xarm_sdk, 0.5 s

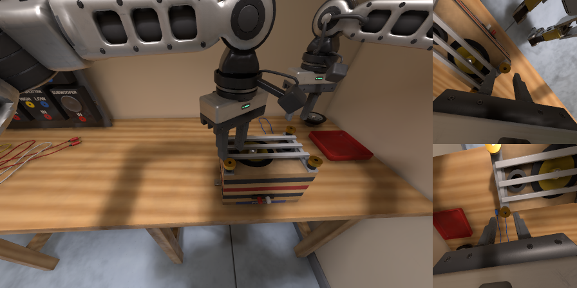R 493 -230 1100, 0 0 -100, -11 99 0, 36. L 353 -31 1097, 1 0 -100, -60 80 0, 37. Base. Head 0 40. Camera 125 0 1302, 76 0 -64, 0 -100 0
right.set_servo_cartesian([493.3, -229.9, 1099.5, -179.9, -0.2, -173.5])
right.set_gripper_position(280)
left.set_servo_cartesian([353.0, -31.2, 1097.1, -179.8, 0.3, -143.4])
left.set_gripper_position(283)
base.move(0.0, 0.0, 0.0)
head.move(-0.1, 40.1)

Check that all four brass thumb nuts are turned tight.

right.set_servo_cartesian([494.3, -229.7, 1093.4, -179.9, 0.2, -173.2])
left.set_servo_cartesian([353.1, -31.1, 1094.1, -180.1, -0.1, -142.9])
base.move(0.0, -0.1, 0.0)
